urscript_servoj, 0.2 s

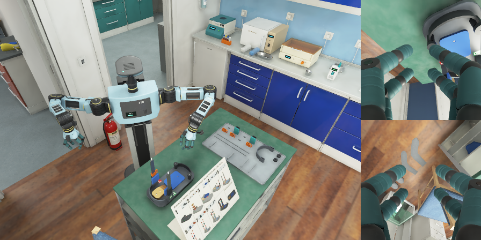R joints 86 117 -65 138 -73 102 128, 252 -400 234, 0 0 -100, 26 97 0, 37, tips 19 -27 132, 19 27 131, -19 27 131, -19 -27 131. L joints 99 80 -93 121 -72 80 44, 400 251 188, 3 -34 -94, 100 7 1, 20, tips 19 18 131, 19 -18 131, -19 -18 131, -19 18 131. Torso joints 752. Base. Camera 1357 -38 1314, -72 20 -67, 27 96 -1
servoj([1.5009, 2.0459, -1.1375, 2.4084, -1.2672, 1.7881, 2.2344]) # right
rq_move(170) # right
set_thumb([0.019, -0.027, 0.132]) # right
set_index([0.019, 0.027, 0.131]) # right
set_middle([-0.019, 0.027, 0.131]) # right
set_ring([-0.019, -0.027, 0.131]) # right
servoj([1.7287, 1.4047, -1.6223, 2.1107, -1.2504, 1.3943, 0.7665]) # left
rq_move(210) # left
set_thumb([0.019, 0.018, 0.131]) # left
set_index([0.019, -0.018, 0.131]) # left
set_middle([-0.019, -0.018, 0.131]) # left
set_ring([-0.019, 0.018, 0.131]) # left
set_torso([0.752])
set_base([0.000, 0.000, 0.0000])

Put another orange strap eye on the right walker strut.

servoj([1.4999, 2.0436, -1.1371, 2.4081, -1.2689, 1.7884, 2.2360]) # right
servoj([1.6887, 1.5865, -1.6240, 2.0880, -1.2253, 1.4993, 0.3803]) # left
set_base([0.000, 0.000, -0.0001])
